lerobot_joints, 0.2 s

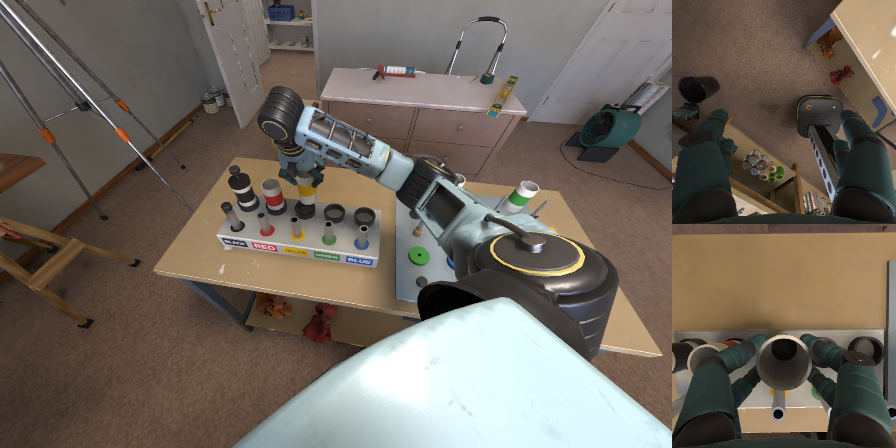R joints 59 37 -47 98 44 -114 173, 548 -251 190, 25 -26 -93, -71 -71 0, 31, tips 19 -23 130, 19 24 130, -19 27 131, -19 -27 131. L joints -16 130 20 98 -52 85 -71, 442 362 323, 0 0 -100, 0 -100 0, 112, tips 19 66 131, 19 -66 131, -19 -66 131, -19 66 131. Torso joints 716. Base. Head -35 52. Camera 115 -43 589, 50 -36 -79, -58 -81 0
{"right_j1.pos": 59.0, "right_j2.pos": 36.8, "right_j3.pos": -47.3, "right_j4.pos": 98.5, "right_j5.pos": 43.6, "right_j6.pos": -113.5, "right_j7.pos": 172.7, "right_grip.pos": 28, "right_thumb_x.pos": 19.0, "right_thumb_y.pos": -23.4, "right_thumb_z.pos": 129.8, "right_index_x.pos": 18.6, "right_index_y.pos": 23.8, "right_index_z.pos": 130.1, "right_middle_x.pos": -18.6, "right_middle_y.pos": 27.0, "right_middle_z.pos": 130.6, "right_ring_x.pos": -18.6, "right_ring_y.pos": -27.0, "right_ring_z.pos": 130.7, "left_j1.pos": -15.6, "left_j2.pos": 129.6, "left_j3.pos": 20.3, "left_j4.pos": 98.4, "left_j5.pos": -52.4, "left_j6.pos": 85.2, "left_j7.pos": -70.6, "left_grip.pos": 100, "left_thumb_x.pos": 18.6, "left_thumb_y.pos": 66.1, "left_thumb_z.pos": 131.0, "left_index_x.pos": 18.6, "left_index_y.pos": -66.1, "left_index_z.pos": 131.0, "left_middle_x.pos": -18.6, "left_middle_y.pos": -66.1, "left_middle_z.pos": 131.0, "left_ring_x.pos": -18.6, "left_ring_y.pos": 66.1, "left_ring_z.pos": 131.0, "t1.pos": 716.3, "forward.pos": 0.0, "left.pos": 0.0, "turn_left.pos": 0.0, "pan.pos": -35.5, "tilt.pos": 51.9}

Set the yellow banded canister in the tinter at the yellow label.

{"right_j1.pos": 55.0, "right_j2.pos": 33.2, "right_j3.pos": -45.1, "right_j4.pos": 98.8, "right_j5.pos": 39.2, "right_j6.pos": -114.2, "right_j7.pos": 173.0, "right_grip.pos": 14, "right_thumb_x.pos": 19.0, "right_thumb_y.pos": -10.9, "right_thumb_z.pos": 125.7, "right_index_x.pos": 18.6, "right_index_y.pos": 2.7, "right_index_z.pos": 122.6, "right_middle_x.pos": -18.6, "right_middle_y.pos": 2.7, "right_middle_z.pos": 122.7, "right_ring_x.pos": -18.6, "right_ring_y.pos": -2.1, "right_ring_z.pos": 122.1, "left_j1.pos": -15.6, "left_j2.pos": 129.6, "left_j3.pos": 20.2, "left_j4.pos": 98.5, "left_j5.pos": -52.4, "left_j6.pos": 85.0, "left_j7.pos": -70.6, "left_grip.pos": 100, "left_thumb_x.pos": 18.6, "left_thumb_y.pos": 66.1, "left_thumb_z.pos": 131.0, "left_index_x.pos": 18.6, "left_index_y.pos": -66.1, "left_index_z.pos": 131.0, "left_middle_x.pos": -18.6, "left_middle_y.pos": -66.1, "left_middle_z.pos": 131.0, "left_ring_x.pos": -18.6, "left_ring_y.pos": 66.1, "left_ring_z.pos": 131.0, "t1.pos": 717.7, "forward.pos": 0.0, "left.pos": 0.0, "turn_left.pos": 0.0, "pan.pos": -35.5, "tilt.pos": 51.9}
